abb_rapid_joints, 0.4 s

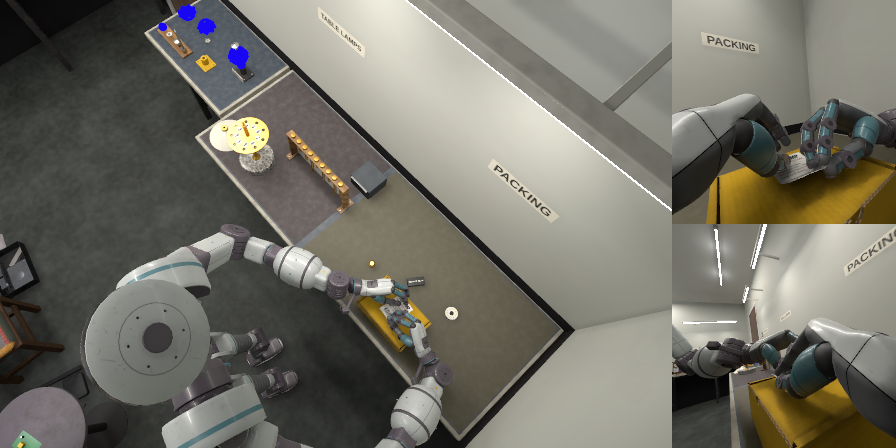R joints 51 44 -69 68 -11 71 101, 598 -144 116, -38 84 -39, 51 54 67, 0, tips 22 46 153, 30 61 154, 6 64 154. L joints 30 26 -54 103 -28 -25 89, 659 -101 113, 46 -61 -64, -79 4 -61, 13, tips 17 -43 152, 30 -76 155, 6 -77 154. Torso joints 562. Base. Camera 342 -249 1711, 15 32 -94, 88 -47 -2
T_ROB_R: MoveAbsJ [50.7,44.1,-68.8,68.3,-11.3,70.9,101.0], vmax, fine, tool0;
T_ROB_R: g_MoveTo 0.0;
T_ROB_R: Set_thumb [21.9,45.6,152.8];
T_ROB_R: Set_index [29.8,61.4,154.1];
T_ROB_R: Set_middle [6.2,64.5,154.5];
T_ROB_L: MoveAbsJ [30.3,26.5,-53.5,102.5,-27.6,-25.0,89.4], vmax, fine, tool0;
T_ROB_L: g_MoveTo 12.6;
T_ROB_L: Set_thumb [17.0,-43.3,152.2];
T_ROB_L: Set_index [29.7,-76.1,154.5];
T_ROB_L: Set_middle [6.0,-76.6,154.4];
Set_torso [561.6];
Set_base [0.0,0.0,0.0];

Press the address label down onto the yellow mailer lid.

T_ROB_R: MoveAbsJ [50.8,44.1,-68.8,68.3,-11.3,70.8,101.0], vmax, fine, tool0;
T_ROB_R: Set_thumb [23.3,54.1,150.2];
T_ROB_R: Set_index [29.4,55.8,152.0];
T_ROB_R: Set_middle [5.7,62.9,153.0];
T_ROB_L: MoveAbsJ [29.2,26.6,-53.5,103.6,-28.0,-25.7,89.0], vmax, fine, tool0;
T_ROB_L: g_MoveTo 31.1;
T_ROB_L: Set_thumb [16.4,-24.6,155.5];
T_ROB_L: Set_index [29.7,-76.3,154.6];
Set_base [-0.1,0.0,0.0];
